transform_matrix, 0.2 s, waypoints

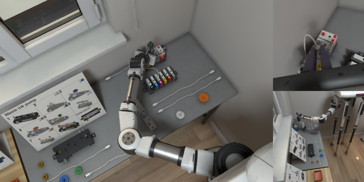R 902 -76 145, 46 -58 -67, -78 -62 0, 11. Base. Camera 309 246 1245, 37 -12 -92, -49 -87 -8
matrix: 0.416 -0.783 0.461 0.902 -0.527 -0.621 -0.580 -0.076 0.741 -0.002 -0.672 0.145; gripper: 0.011
base: 0.000 0.000 0.000

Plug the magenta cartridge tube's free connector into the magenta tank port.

matrix: 0.417 -0.784 0.461 0.902 -0.527 -0.621 -0.580 -0.075 0.741 -0.001 -0.672 0.138; gripper: 0.000
